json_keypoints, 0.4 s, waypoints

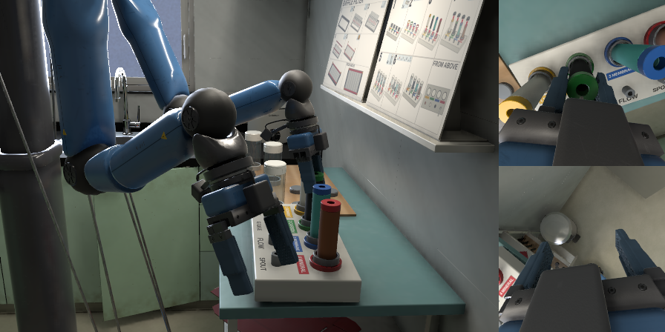R 376 -486 178, 34 -32 -88, -68 -73 0, 94. L 531 -69 156, 22 -15 -96, -54 -84 1, 39. Base. Camera 310 -1028 486, 7 96 -28, 100 -7 2
{"right": {"points": [334.7, -447.0, 283.8, 414.7, -443.9, 177.9, 337.2, -527.5, 178.2]}, "left": {"points": [504.7, -51.2, 271.6, 515.3, -94.1, 156.1, 547.4, -44.2, 155.8]}, "base": [0.0, 0.0, 0.000]}

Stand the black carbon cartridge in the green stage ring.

{"right": {"points": [334.8, -446.8, 283.5, 414.8, -443.7, 177.4, 337.3, -527.3, 177.8]}, "left": {"points": [504.9, -51.5, 271.0, 510.6, -99.6, 155.1, 550.8, -37.1, 155.0]}, "base": [0.0, 0.1, 0.000]}
